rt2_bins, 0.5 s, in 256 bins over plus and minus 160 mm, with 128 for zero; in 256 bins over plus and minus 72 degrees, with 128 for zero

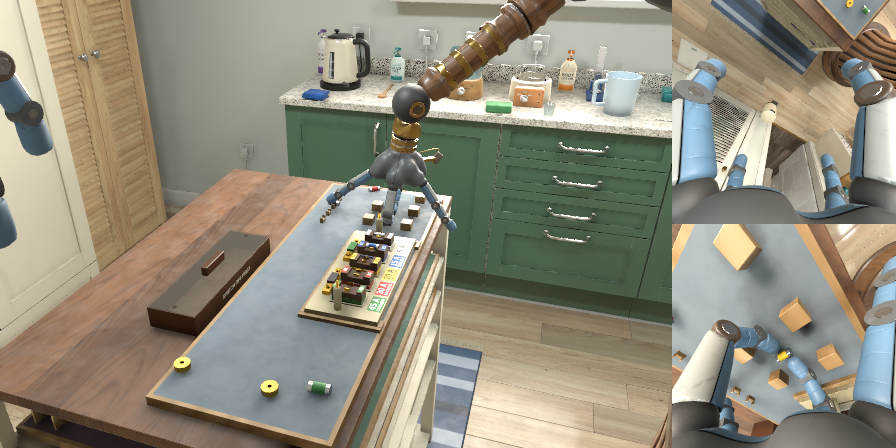R 597 -434 19, 13 3 -99, -25 97 0, 23, tips 0 -21 163, 144 0 159, 0 21 162, -147 0 157. L 522 552 511, 0 0 -100, 0 -100 0, 195, tips 0 110 179, 110 0 179, 0 -110 179, -110 0 179. Base. Camera 92 719 664, 44 -77 -46, -87 -48 -2

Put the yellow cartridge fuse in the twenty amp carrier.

0 128 128 128 128 128 128 242 128 135 128 128 128 128 128 122 128 128 128 128 128 128 128 128 128 128 0 128 128 128 128 128 128 128 128 128 128 128 128 128 128 128
